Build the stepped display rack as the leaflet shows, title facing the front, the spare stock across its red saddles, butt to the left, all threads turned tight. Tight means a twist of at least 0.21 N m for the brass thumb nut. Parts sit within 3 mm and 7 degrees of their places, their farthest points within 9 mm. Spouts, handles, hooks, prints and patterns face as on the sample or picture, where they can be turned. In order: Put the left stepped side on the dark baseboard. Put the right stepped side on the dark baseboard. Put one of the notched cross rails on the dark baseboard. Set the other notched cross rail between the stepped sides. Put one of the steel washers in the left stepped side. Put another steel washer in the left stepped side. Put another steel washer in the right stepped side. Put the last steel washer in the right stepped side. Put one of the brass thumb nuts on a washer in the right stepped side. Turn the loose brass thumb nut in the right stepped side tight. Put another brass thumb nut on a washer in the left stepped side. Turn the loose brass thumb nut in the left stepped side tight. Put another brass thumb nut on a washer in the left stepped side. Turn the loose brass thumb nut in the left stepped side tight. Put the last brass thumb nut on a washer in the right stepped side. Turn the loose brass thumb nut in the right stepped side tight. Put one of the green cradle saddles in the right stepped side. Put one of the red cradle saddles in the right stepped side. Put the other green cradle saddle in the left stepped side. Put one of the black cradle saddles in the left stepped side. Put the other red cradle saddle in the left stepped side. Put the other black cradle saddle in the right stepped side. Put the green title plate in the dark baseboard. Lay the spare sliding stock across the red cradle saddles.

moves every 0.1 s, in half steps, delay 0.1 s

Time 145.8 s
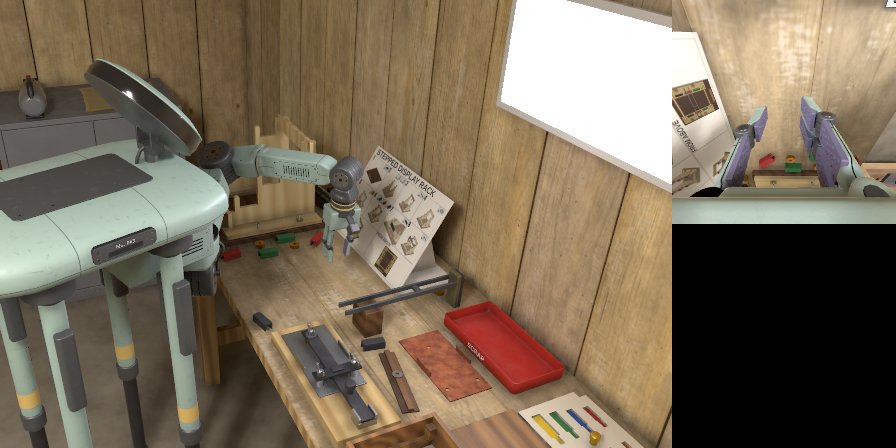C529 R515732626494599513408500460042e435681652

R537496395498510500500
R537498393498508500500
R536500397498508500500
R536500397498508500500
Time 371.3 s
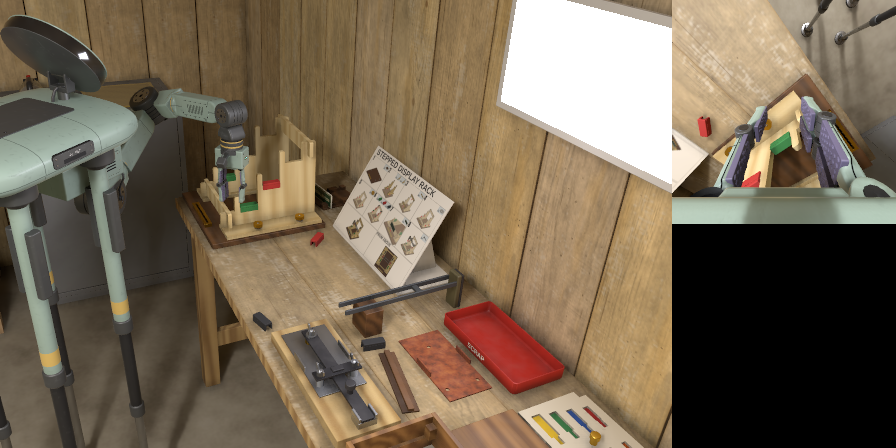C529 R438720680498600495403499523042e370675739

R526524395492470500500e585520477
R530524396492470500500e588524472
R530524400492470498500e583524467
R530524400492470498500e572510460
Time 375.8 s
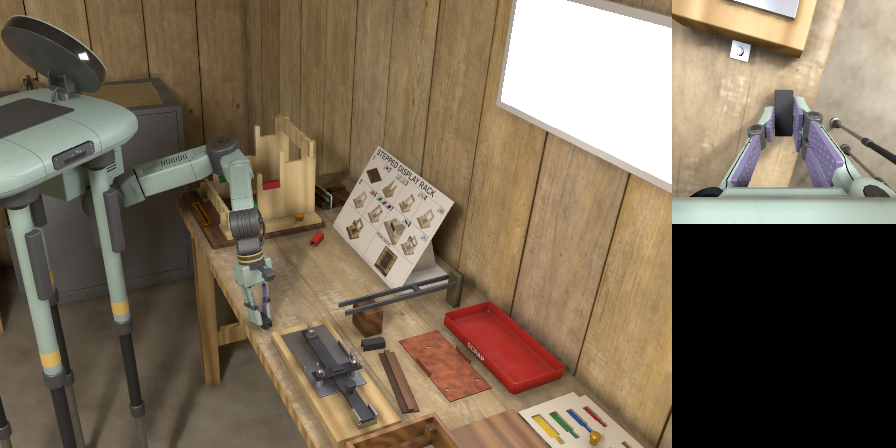C529 R467756589517597480423500436021e432691688

R499474514500498500500
R498466536500492500500
R498458559500488500500
R496450577500486502500
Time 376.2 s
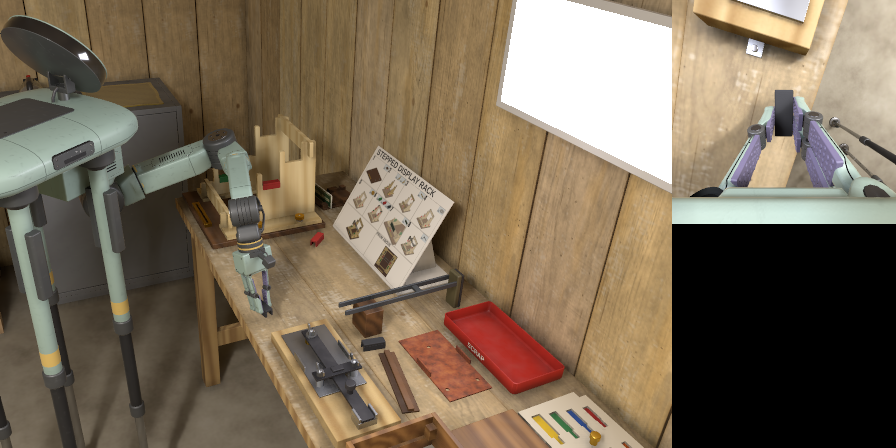C529 R466749594518596481425500433021e430687691

R495444589500482502500
R494444595502482500500
R494446595502482500500e453494568
R496446597502482500500e457516568
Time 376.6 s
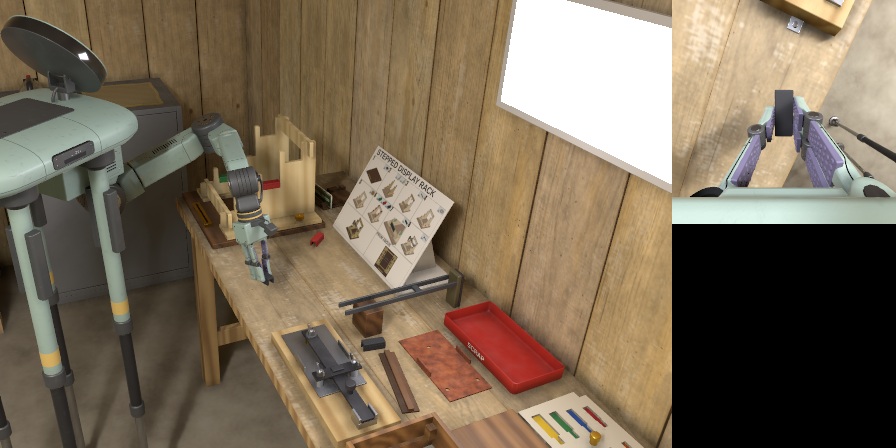C529 R465737614520596483434500425021e420681706

R496448595500482502500e452508561
R496448597500480502500e443490557
R494448595502480500500e440484551
R494448595502482500500e441486545
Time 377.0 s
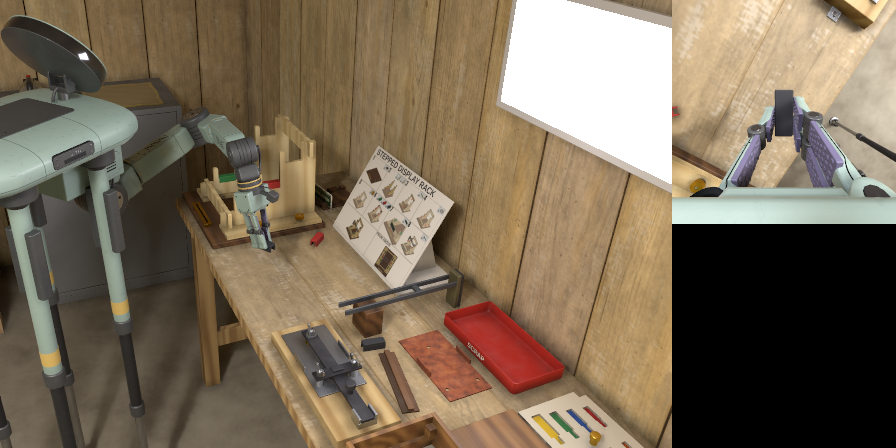C529 R464726635522596485446499416021e409682720

R495446599502480500500
R496446597502480502500
R496446597500480502500
R496446597500480500500
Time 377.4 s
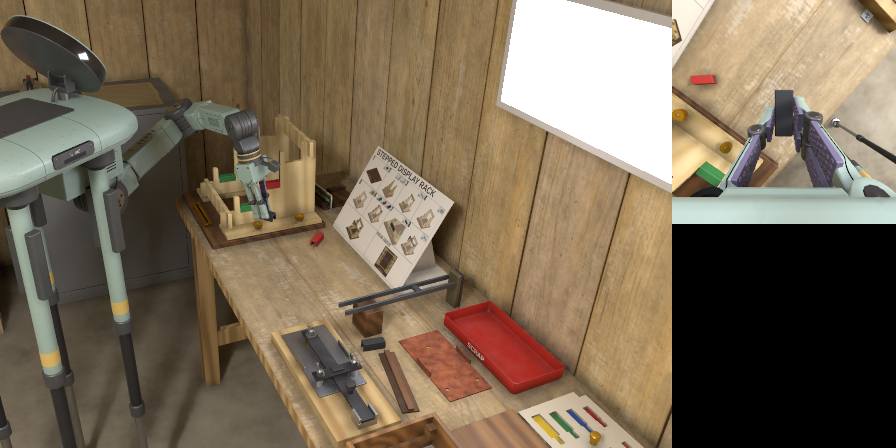C529 R462714656523597489458500409021e395679730

R494448597502480500500
R494450597502478500500
R492452596502478500500
R492452603500478500500e453496517
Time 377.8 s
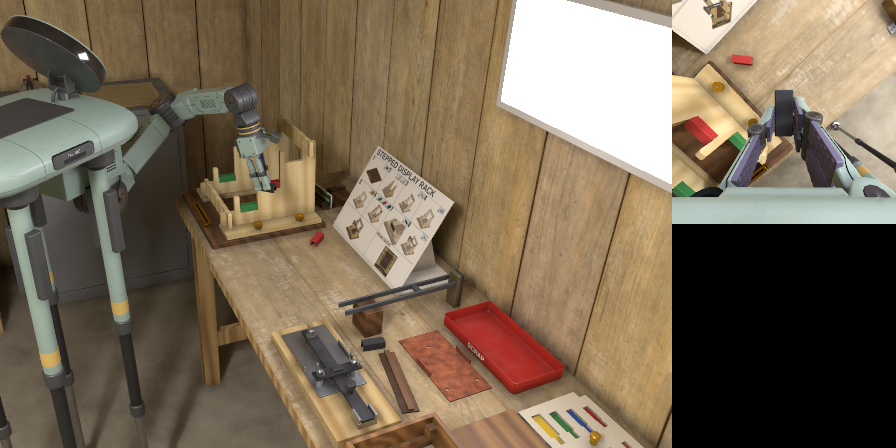C529 R461703677525597493473500404021e383676735

R492458605500478500500
R492464607502476500500
R490468604502478500500
R490470604502478500500
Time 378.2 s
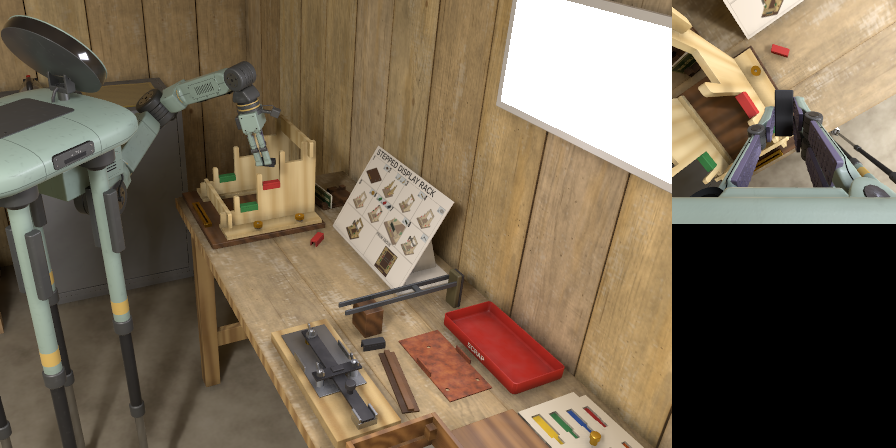C529 R459694699526597497490500401021e372675738

R492474607500478500500
R492478605500480500500
R491478609502480500500e472484498
R491478610502480500500e476484497
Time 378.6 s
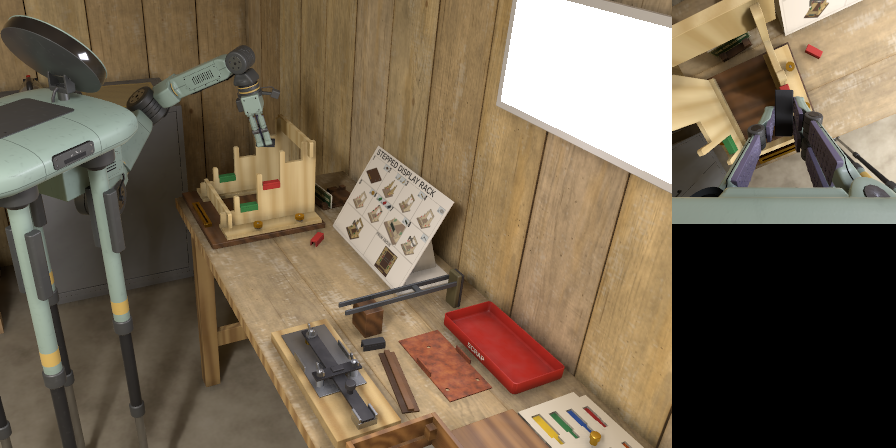C529 R457688723526597500505499400021e365674740

R492482607502480498500e486492499
R492486607502480498500
R491488610502478500500
R491492609502478500500
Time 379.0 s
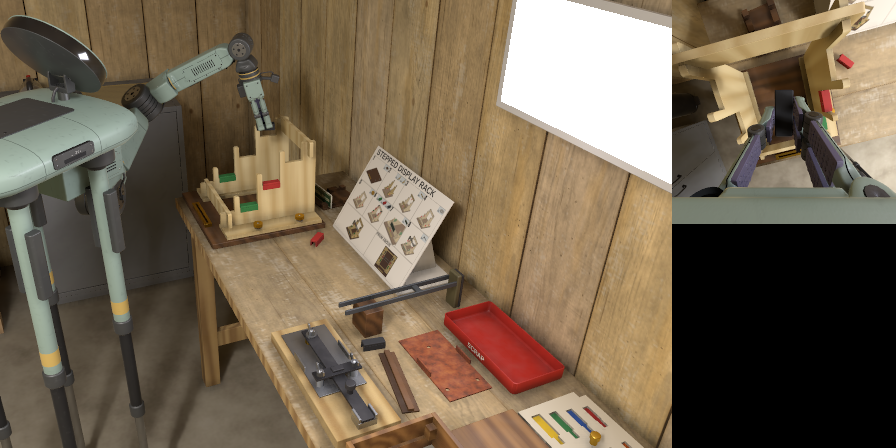C529 R454684746525597505520499402021e361672739

R492500607502478500500
R493514601502478500500
R493528591502478498500
R497532561502484498500
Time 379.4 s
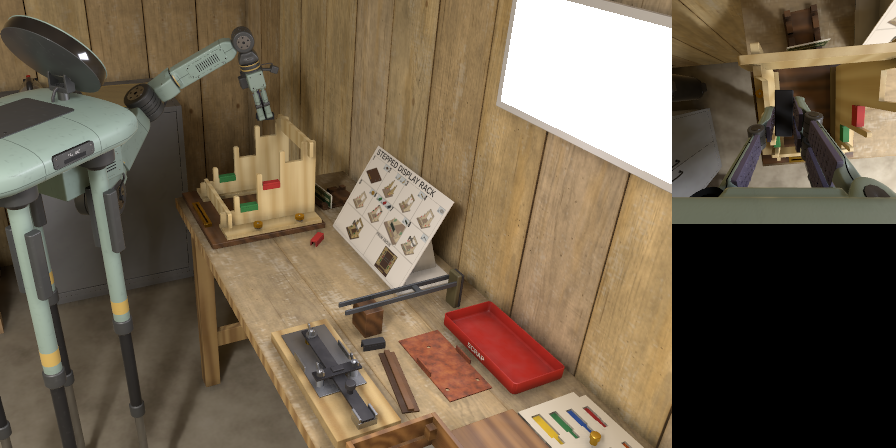C529 R452686769524597509536500407021e363672739

R499528533502490500500
R501518513
hold
hold
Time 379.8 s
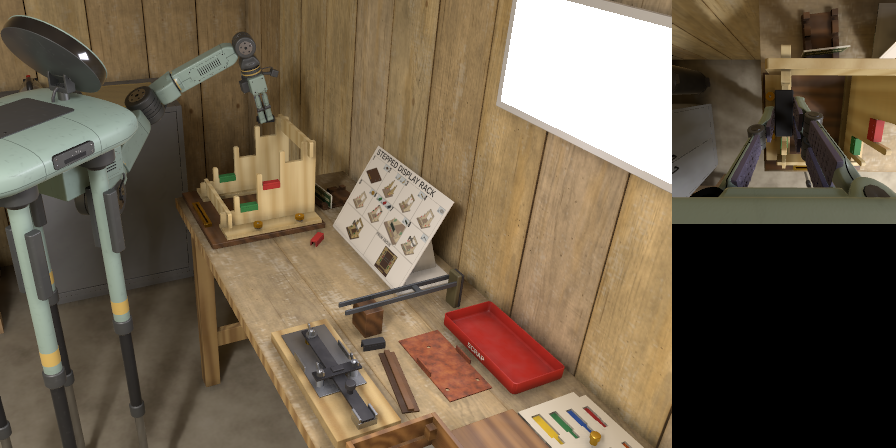C529 R452691776523597511542500409021e363674740

hold
R500500498
hold
R508502502
R514506503
R510510502
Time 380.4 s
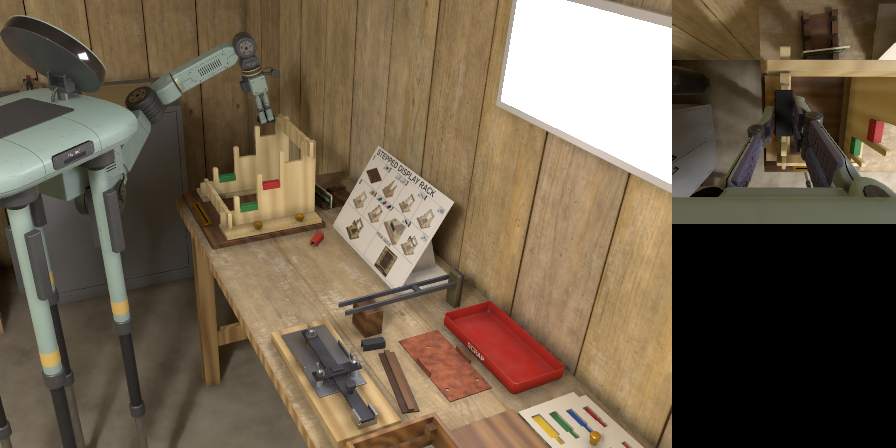C529 R453691776523597511542500409021e364674740

R502516500
R500528500
R500540500
R500544500
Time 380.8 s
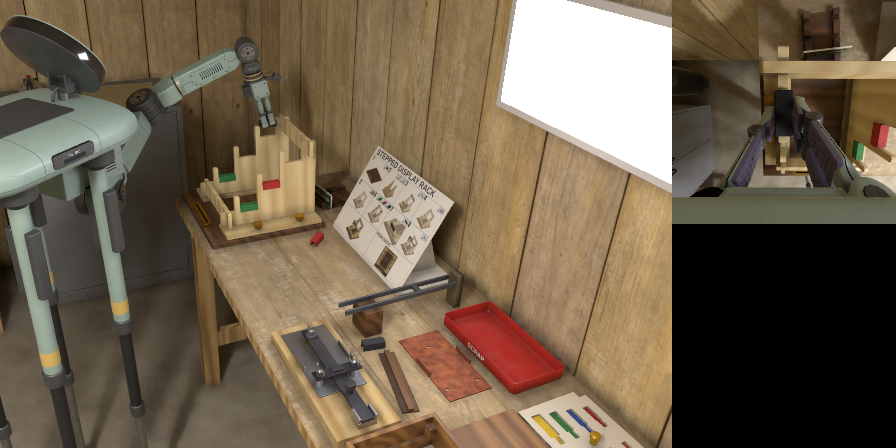C529 R454695776523597511542501409021e364676741

R500546500498500500500
R500540502
R500530502
R500520500
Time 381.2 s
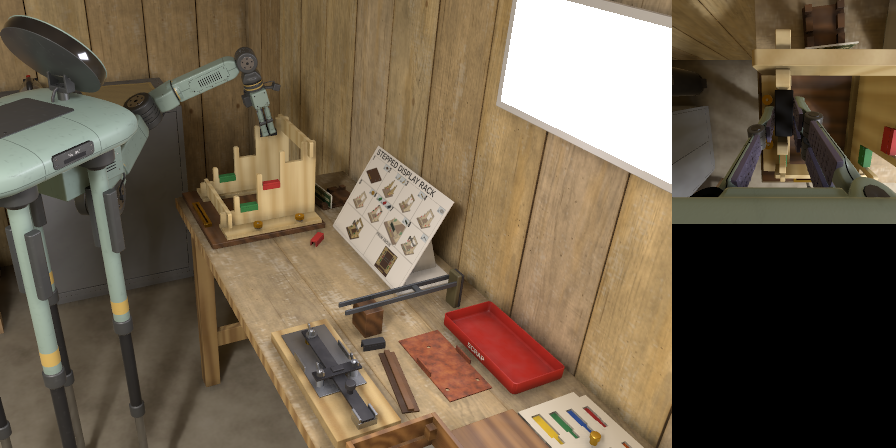C529 R453703776524596511542500409021e361680743

hold
hold
R500518498
R500528498
R500530498
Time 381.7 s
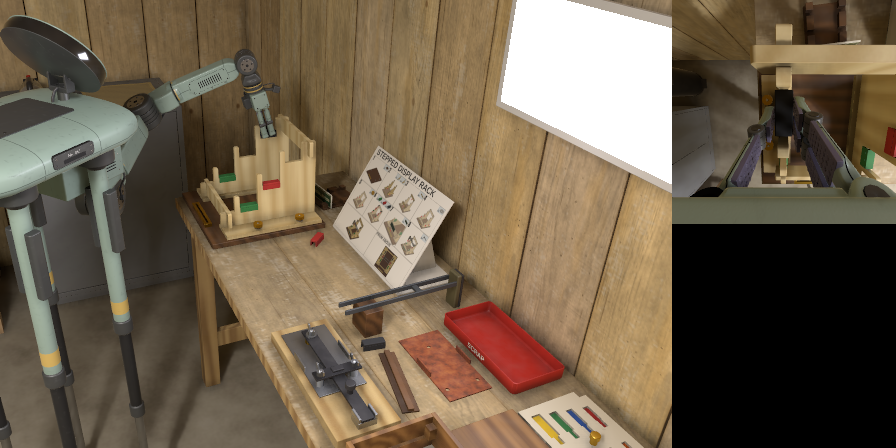C529 R453704776524596512542501409021e360681744

R500524498
hold
R500520498
hold
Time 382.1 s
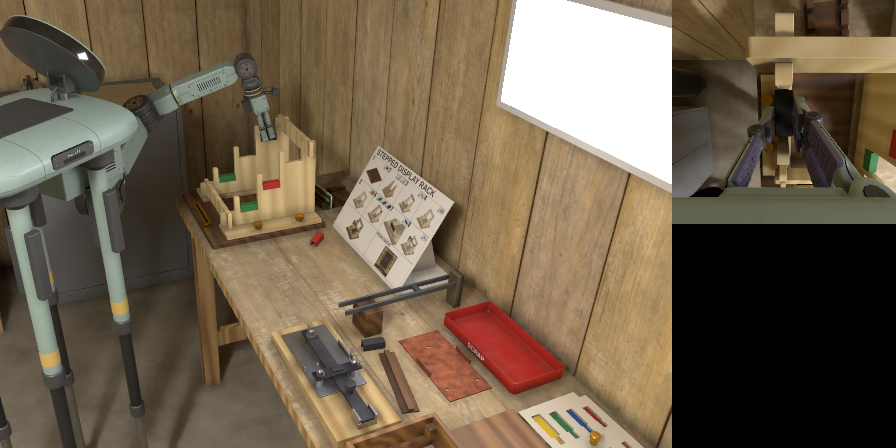C529 R453707776524596512542501409021e359683744

hold
R500512498498500502511
R500506498
R502500498
hold
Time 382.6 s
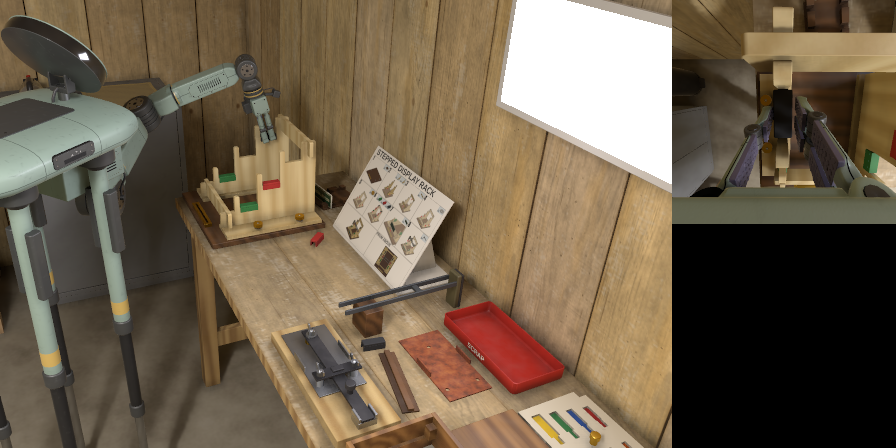C529 R454708776524597511542500409031e359683744

hold
hold
R498486500
R498470500500500500510
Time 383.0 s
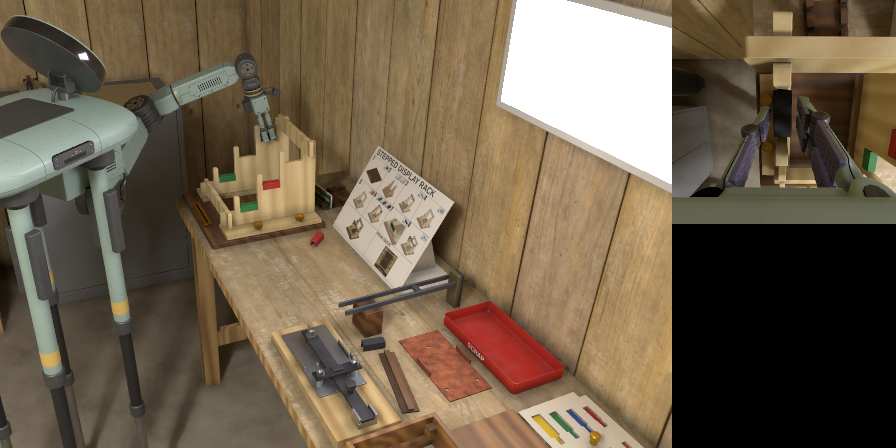C529 R453707776524597511542500409033e359683744

R498462500
R498460498
R500458490500498500500
R503454478500492500500
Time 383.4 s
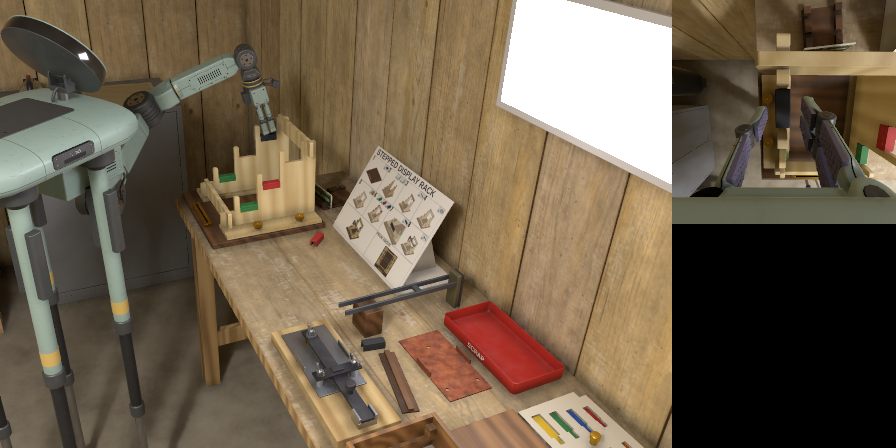C529 R453699775524597511542500409042e361679742

R510446455500486500500
R515444430500482500500e518468481
R521454410500482500500
R523466401500482502500
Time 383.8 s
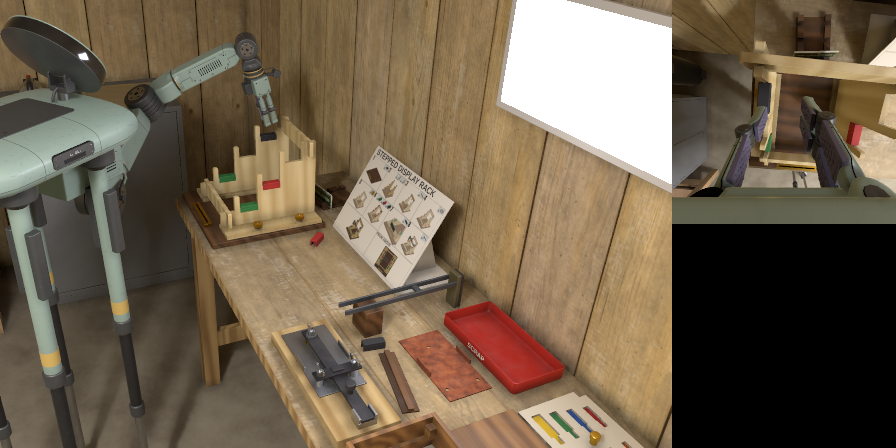C529 R456687763523596513552500415043e364672739

R522480398500484502500
R521488392500484500500
R516502395500486500500
R514514395498488500500
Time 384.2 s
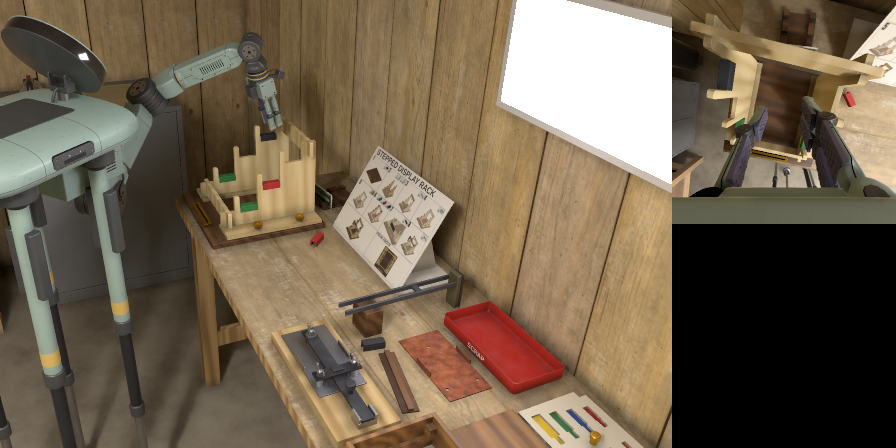C529 R460683741520596517562501422043e367666735

R513530399498488500500e520498494
R515544401498488500500e534522505
R519558410498490500500e541530507
R527566422498488500500e541522499
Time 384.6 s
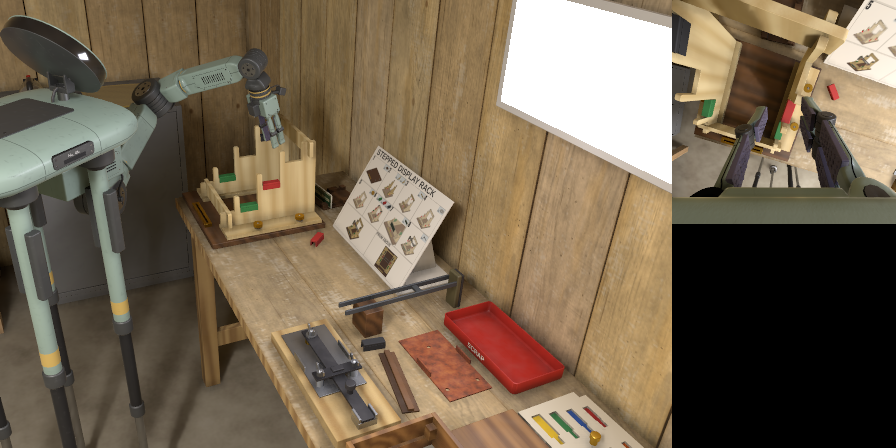C529 R463691719519596518569500428043e372666734

R535572430500486502500e547516492
R546574438500486502500
R556578449498484500500
R563576456498482500500
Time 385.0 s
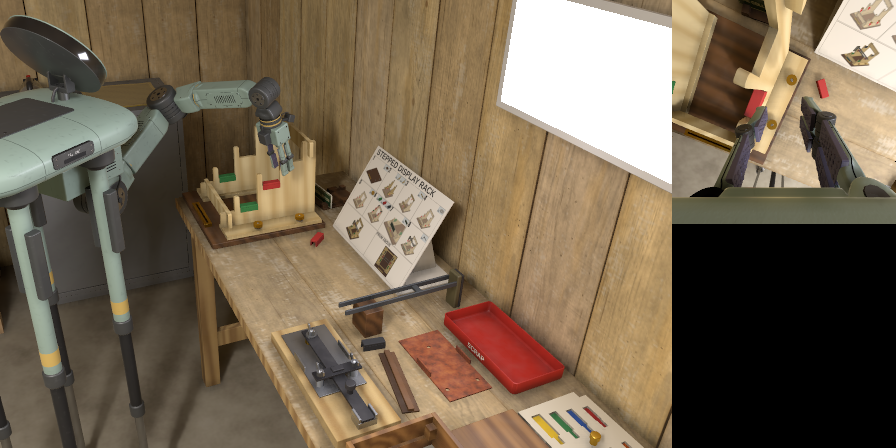C529 R472707704516597520576501435043e383670732

R567574463500480498500
R569576466500480498500
R569578472498480498500
R567580475498480498500
